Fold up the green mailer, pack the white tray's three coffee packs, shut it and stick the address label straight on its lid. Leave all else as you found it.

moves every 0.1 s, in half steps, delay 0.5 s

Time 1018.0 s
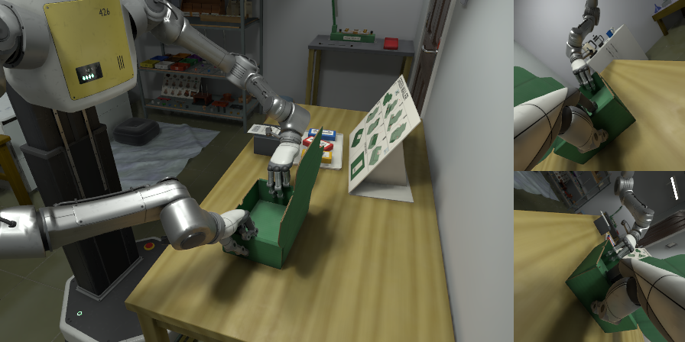C532 R490649404543590503532482593008t517543633i525567634m506566633r489547562e384586350 L513648459504596474542522588003t517458633i526439635m502439635r489453560e484591569

R503498508492504503500r500500501 Lt504466483
R502498507494504503500i500501500m500501500 Lt504466483
Rt500501499i500501500m500501500 Lt504466483
Rt500501499i500502500m500502500 Lt504466483
Rm500502500 Lt504466483
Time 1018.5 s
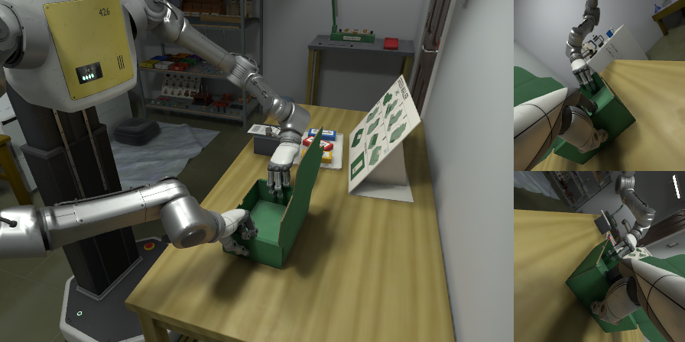C532 R491649404542591499533486593010t517540633i525567634m507567634r489547561e384586351 L513648459504596474542522588003t517458633i526439635m502439635r489453560e484591569

Rm500502500 Lt504466483
Ri500500499 Lt504466483
Rt501503498m500500499 Lt504466483
R500500500t501504498 Lt504466483
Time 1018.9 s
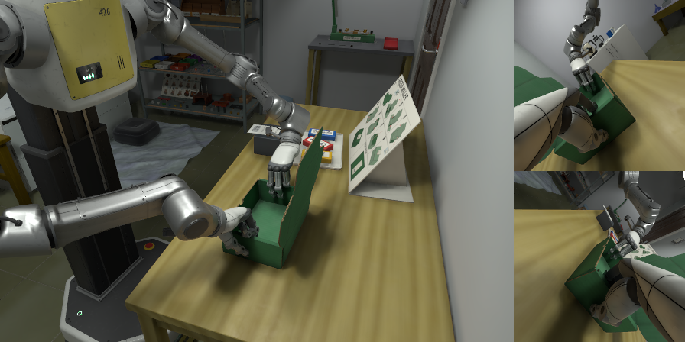C532 R491649404541591496535489593016t516537633i525570634m507569634r489547562e384587352 L513648459504596474542523588003t517458633i526439635m502439635r489453560e484591569

R499502501t499497501i501505501m500502502r500496509 Lt504466483
Ri501504501m500503502 Lt504466483
Rt500504499i500499500m500499500r500498505 Lt504466483
R499502499499500501500t501513496i499493499m500494498r500501498 Lt504466483
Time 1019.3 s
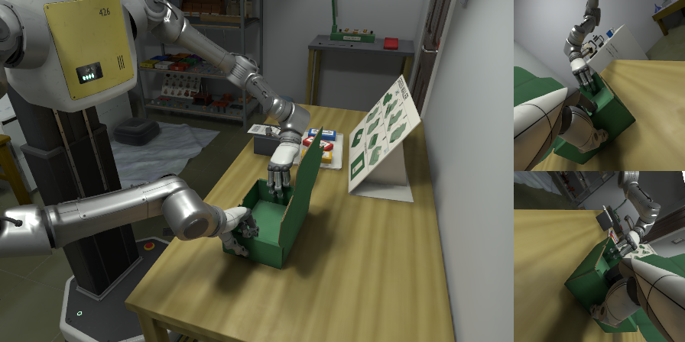C532 R491649404541591496535489593019t516537633i525572634m507571633r489547562e384587352 L513648459504596474542523588003t517458633i526439635m502439635r489453560e484591569

Rt501514496i499493499m500493498r500500497 Lt504466483
Rt501520493i499490498m499491497r500500497 Lt504466483
Rt503528487i499488497m499488495r500501497 Lt504466483
Rt502528486i499488496m499488494r500501497 Lt504466483
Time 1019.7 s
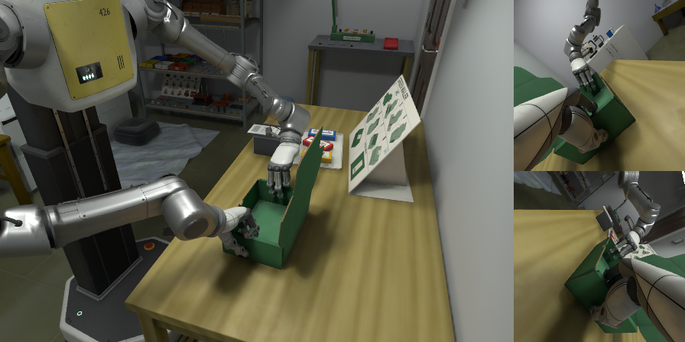C532 R491649405541591496535488593023t516535633i526576635m507573635r489543569e384587352 L513648459504596474542523588003t517458633i526439635m502439635r489453560e484591569

Rt503530486i499487496m500487495r500501497 Lt504466483
R500500503503500500500t502530486r500501497 Lt504466483
R500500503507498496500t502530486m500488496 Lt504466483
R499500501510496496500t502530485r500500498 Lt504466483
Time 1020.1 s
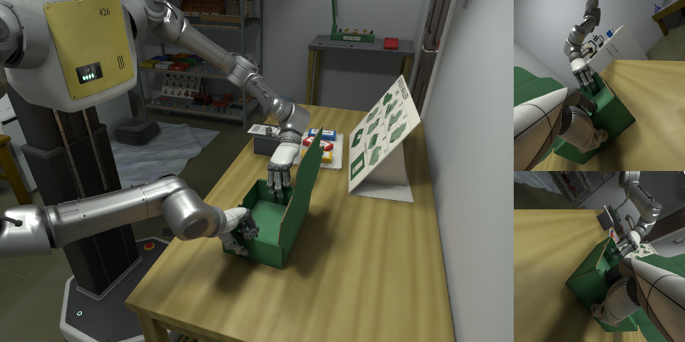C532 R490649404540591495535489593012t517540632i525569634m506568633r489545565e384587352 L513648459504596474542523588003t517458633i526439635m502439635r489453560e484591569

R499500501511496497500t502530485r500500498 Lt504466483
R501500501510496496500t502531485i498491498m499488495e504488493 Lt504466483
Rt502531485 Lt504466483
Rt502531485i499490497 Lt504466483
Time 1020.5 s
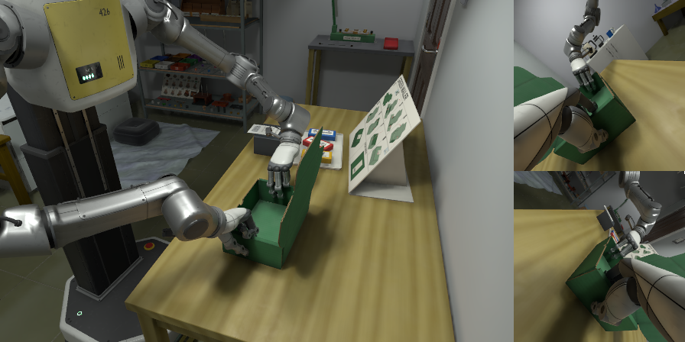C532 R490649404541591497534488593006t517542632i525565633m507564633r489547562e384587351 L513648459504596474542522588003t517458633i526439635m502439635r489453560e484591569

Rt502530485 Lt504466483
Rt502530485 Lt504466483
R501504504504500501500t502530485i498490496 Lt504466483
R501510504507500504500t501530485 Lt504466483
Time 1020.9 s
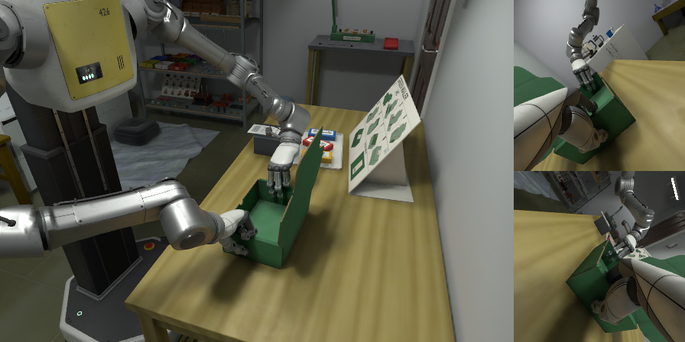C532 R490649403543590503531482593004t518544632i525564634m507564634r489547561e384585350 L513648459504596474542522588003t517458633i526439635m502439635r489453560e484591569

R501518504507500507500t501530484m498487493 Lt504466483
R503524506509500514500t501530484 Lt504466483
R502530507509500520500t503530484i498489495 Lt504466483
R502532507510500524500t503530484 Lt504466482
R499534507512500525500t503531484 Lt504466482
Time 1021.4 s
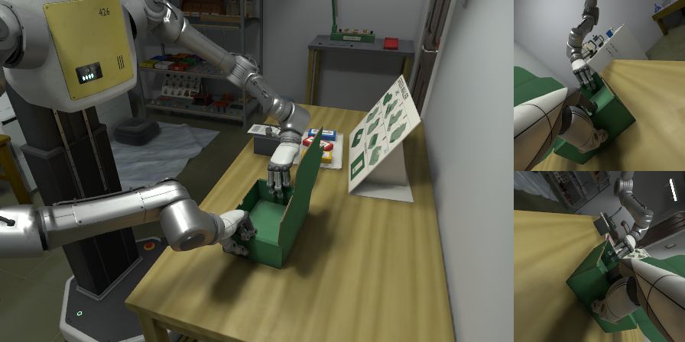C532 R490649403543590504531481593004t518544632i525564634m507564634r489547561e384584349 L513648459504596474542522588003t517458633i526439635m502439635r489453560e484591569

R499534507513500527500t504531485 Lt504466483
R497536506512502525500t504531484 Lt504466483
Rt504532484 Lt504466483
Rt504533484 Lt504466483
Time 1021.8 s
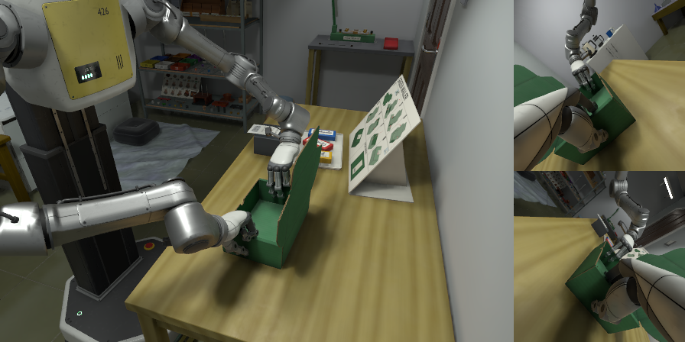C532 R490650404536593508532479592004t517543632i525563633m506563634r489548560e388582350 L513648459504596474542522588003t517458633i526439635m502439635r489453560e484591568

Rt504533484 Lt504466483
Rt504533484 Lt504466482
R496530504t502519492i499495498m500494497 L497518497t502480492i497510496m503512494
R494512506t500502500i500499500m500499500 L497510494501500501500t500498500i500501500m500501500
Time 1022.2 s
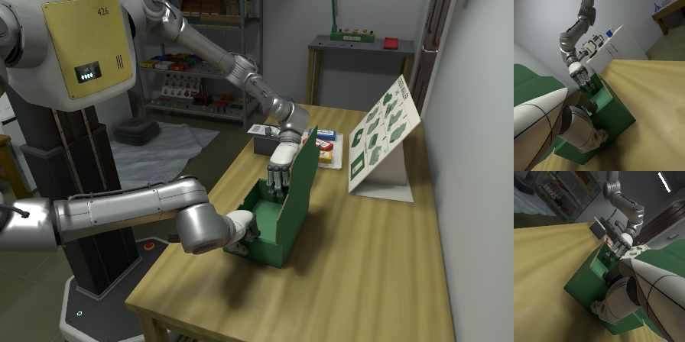C532 R490649404527595513534478591004t517541633i524562633m506562633r488547560e392582350 L513648459504596474542522588003t517458633i526439635m502439635r489453560e484591568

R496502504t500499500i500501500m500501500 L496506493t500501500i500499500m499500500
R496500504 L496504496500500500500m499499500
R494498503t500501499i500501500m500501500 Lt500499499i500499500m499499500
Rt500501499i500502500m500502500 L494500500t500499499i500498500m499498500
R497490503499500504500t500498499i500505500m500505500r500501500 L494492500503500500500t500502499i500495500m499496500
R500476503496500510500t499491500i501510502m500509501r500499502e521474495 L496478499510498501500t499507500i500492500m502492500r500503504
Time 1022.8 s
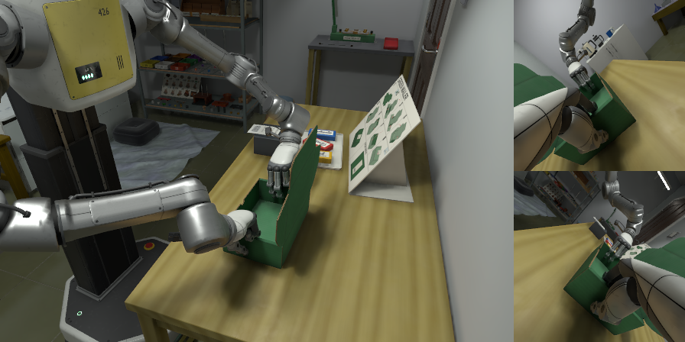C532 R490649405525596513535478591007t517539634i524562633m506562634r489547560e392581350 L513648459503597474542522588005t517460634i526438635m503439636r489453560e485591568

R500462503495502514500t498489500i501510502m501507501r500497507 L499462499513498504500t498512500i500490500m503489500r500503507
R501448501495502514500t499493500m501505501r500498507 L501448499513500507500t498513501i500489501m502488500r500503507
R503440500496500516500t500498501r500499506 L503440497514500508500t498511501i500489501m503488500r500501506
R506436497497500517500i500500501r500499505 L504436499514498508500t498510500i500489500m502489500r500500504
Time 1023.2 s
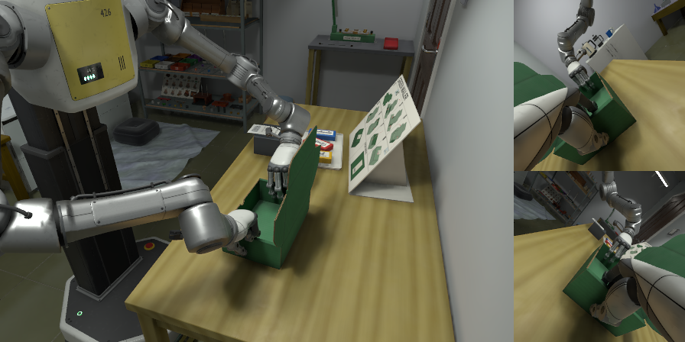C532 R490649405522597515536478591011t516537634i524564633m506564634r489547560e392580349 L513648458503597475542522588010t516463633i526437635m501437636r489453560e485591569

R503450497497500514500i500499501 L501448499511500508500t498510500i500489500m502489500
R500474500 L500474500t498510500i500490500m501491500
L499494499501500501500r500500501
hold
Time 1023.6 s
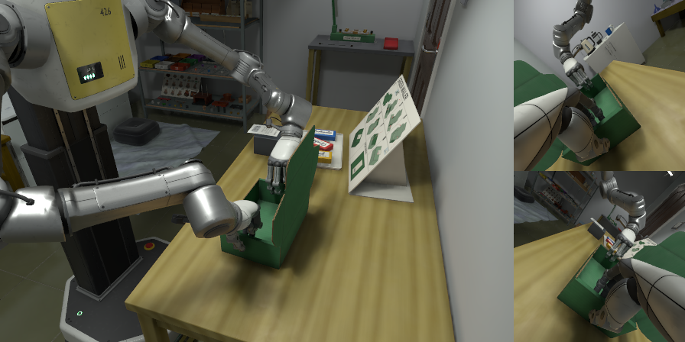C532 R490639405512599511539485591031t515527633i525575635m507573635r489545567e397572347 L513639458500599484541515590036t514475634i526424636m504423636r489457568e490584566

hold
hold
R489492489503526494500 L523494545500494492500
R478484476506550491500 L548490588498490484500
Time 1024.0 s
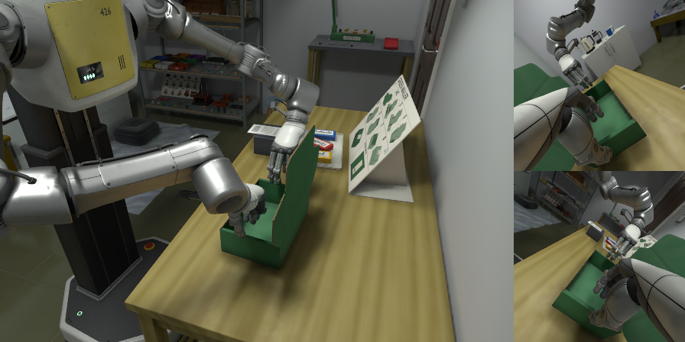C532 R490631404504600509539490591030t515527634i525574636m507573635r489544571e400567346 L514631458496599490540510591062t512488634i526410636m506410636r489457571e494580565

R470480474507558490500 L554492605498490482500
R470480476507560487500 L554502605500490483500
R476482476508560489500 L558508604501490484500
R480482475511558489500 L557512602500490486500
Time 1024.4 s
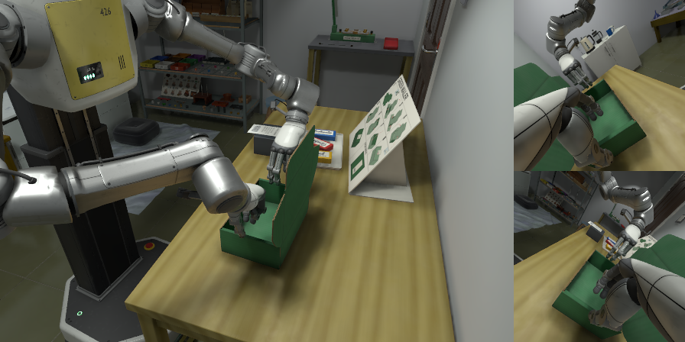C532 R490631403506599509546489588030t515527634i525574636m507573635r489544571e397567345 L516631462498600491539509592065t512490634i526408636m507409636r489457571e493579568

R483482472515558490500 L557518602500490486500
R484480471517558491500 L554520602503492486500
R490480468521558493500 L554520602503492486500e481476537
R495480468527556493500 L554522600501492487500
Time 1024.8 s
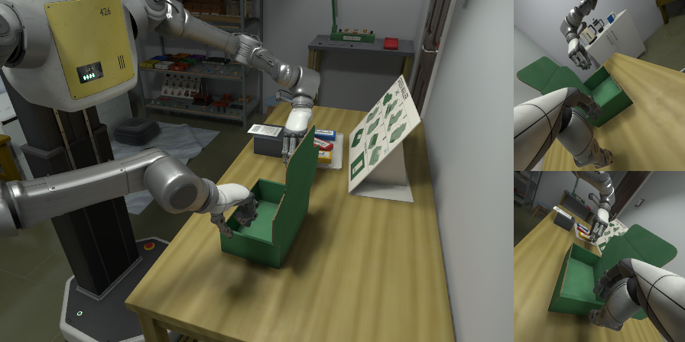C532 R485626398518598509578480559030t515527634i525574636m507573635r489544571e377573342 L529630485512599490532506594065t512490634i526408636m507409636r489457571e487573585

R499480466531552494500 L550528593501492487500
R502480466535548495500 L541530576503492489500
R508482466541544495500 L523520542
R514482466545540494500 L504506513
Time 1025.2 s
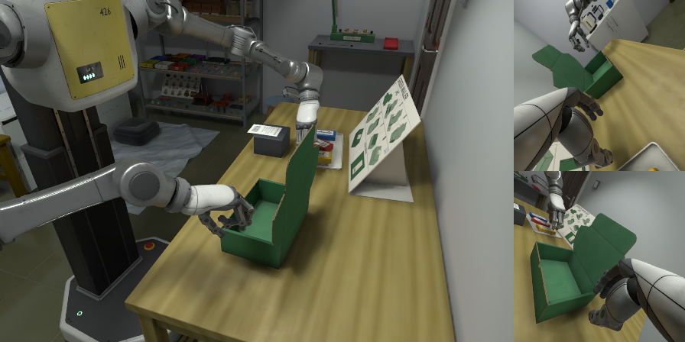C532 R482622391528595513594470518030t515527634i525574636m507573635r489544571e362590351 L542635507523597491526503596065t512490634i526408636m507409636r489457571e480568596

R518482467549536495500 L497498500501500499500
R519484469552532495500
R524484470552528492500
R525486471552526492500
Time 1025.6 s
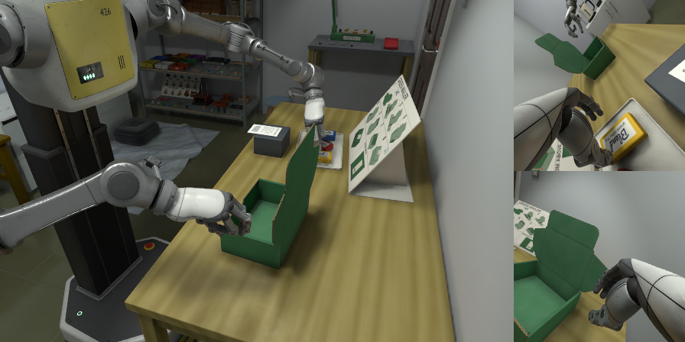C532 R484617385538589527591468475030t515527634i525574636m507573635r489544571e357603362 L552640524530595493522500598065t512490634i526408636m507409636r489457571e477567600

R525486471552524492500
R524486476549522492500
R512492484530514495500
R503498494510506498500
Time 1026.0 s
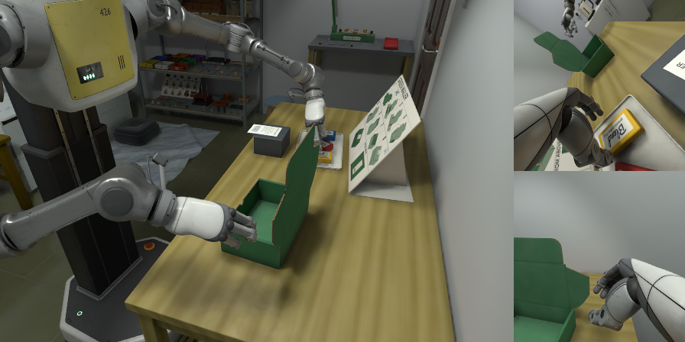C532 R490613379551572548580481443030t515527634i525574636m507573635r489544571e359611370 L552640524530595493522500598065t512490634i526408636m507409636r489457571e477567600

hold
hold
hold
hold
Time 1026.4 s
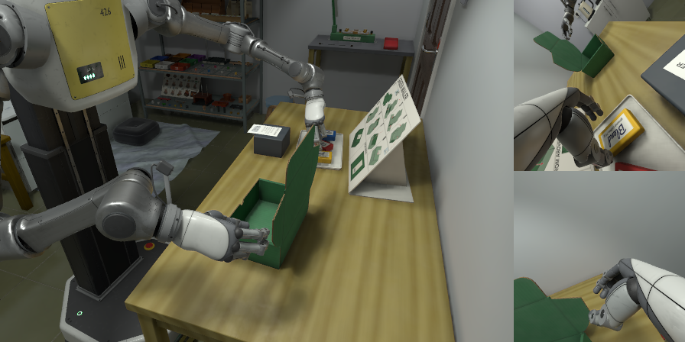C532 R495610375561551561570500429030t515527634i525574636m507573635r489544571e363615377 L552641524530595494522500598065t512490634i526408636m507409636r489457571e477567600

R496498499 L497498497
hold
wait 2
L497526500
L499552501
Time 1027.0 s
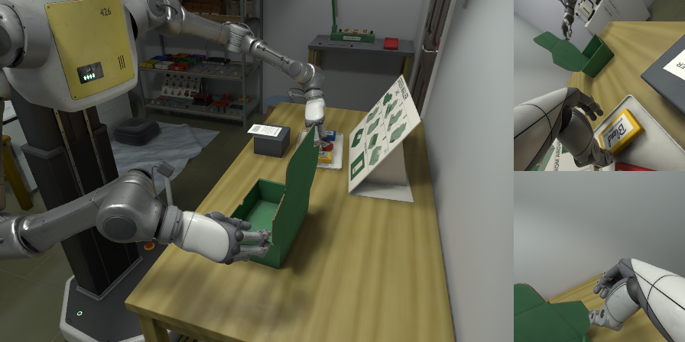C532 R495610375562550560570500428030t515527634i525574636m507573635r489544571e363615377 L552641524530595494522500598065t512490634i526408636m507409636r489457571e477567600

L500556500
L499542499
L497522500
hold
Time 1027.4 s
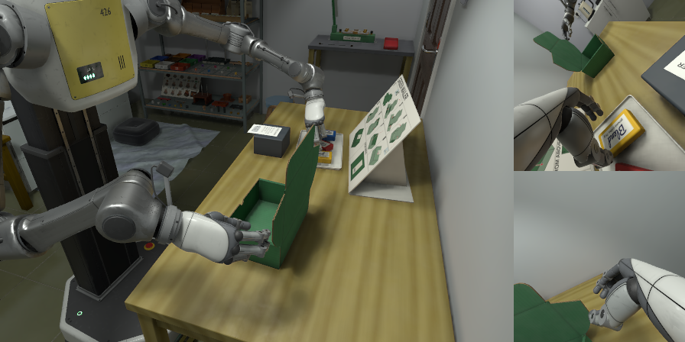C532 R495609375562550560570500428030t515527634i525574636m507573635r489544571e363615377 L552643523530595493522500598065t512490634i526408636m507409636r489457571e477569599

Li499500500
hold
Lt500498500m500502500
Lt501495500i500504500m500505500
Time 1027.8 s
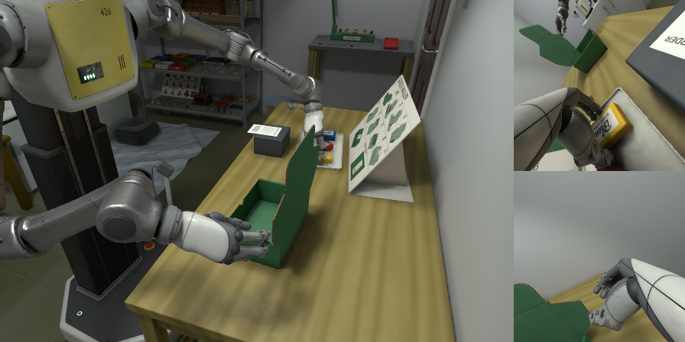C532 R495609375562550560570500428030t515527634i525574636m507573635r489544571e363615377 L552653524530595493522500598065t512490634i526408636m507409636r489457571e476575596

Lm500505500
Lt501496500i500504500m500505500
Lt501496500i500504500m500505500
Lt501496500i500504500m500506500
Lt500501500i500505500m500500499
